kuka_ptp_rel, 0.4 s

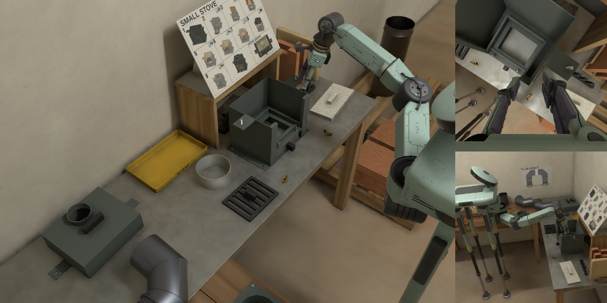R joints 70 103 -76 65 -74 95 -34, 774 -325 261, 23 16 -96, 56 -83 -1, 42. Torso joints 613. Base. Camera 67 883 1266, 48 -52 -71, -76 -65 -4

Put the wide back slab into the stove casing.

PTP_REL {A1 -7.86, A2 0.27, A3 -2.79, A4 -15.46, A5 -4.64, A6 -8.75, A7 13.17}
